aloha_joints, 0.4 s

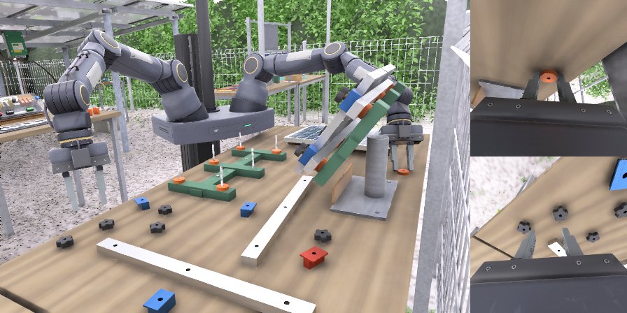R joints 49 58 28 45 -34 59 -27, 577 -594 73, 26 0 -97, 1 100 0, 46. L joints 21 76 30 41 -30 45 -46, 745 230 18, 38 -32 -86, 65 76 0, 30. Torso joints 578. Base. Camera 1332 -659 362, -83 47 -29, 51 86 -5
[0.366, 1.333, 0.519, 0.710, -0.530, 0.792, -0.794, 0.27, 0.851, 1.005, 0.484, 0.780, -0.601, 1.028, -0.480, 0.42, 0.578, 0.000, 0.000, 0.000]

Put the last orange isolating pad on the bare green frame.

[0.455, 1.154, 0.536, 1.028, -0.581, 0.690, -0.697, 0.01, 0.852, 1.005, 0.484, 0.782, -0.601, 1.027, -0.480, 0.42, 0.578, 0.000, 0.000, 0.000]
